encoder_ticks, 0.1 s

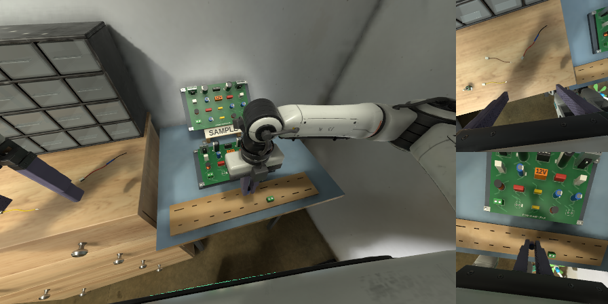R joints 81 34 -86 120 -96 93 78, 356 -102 903, -1 0 -100, 13 -99 0, 14. L joints 88 80 -66 125 -77 109 -133, 330 350 1036, 0 0 -100, 0 -100 0, 128. Torso joints 364. Base. Head -8 49. Camera 147 -11 1330, 65 -9 -75, -14 -99 0
2972,2436,1071,3416,951,3108,2939,14,3054,2957,1301,3467,1173,3286,533,128,364,0,0,2048,1957,2605

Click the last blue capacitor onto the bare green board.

2985,2361,1066,3294,952,3100,2893,0,3053,2957,1300,3468,1172,3284,532,128,364,0,0,2048,1957,2604
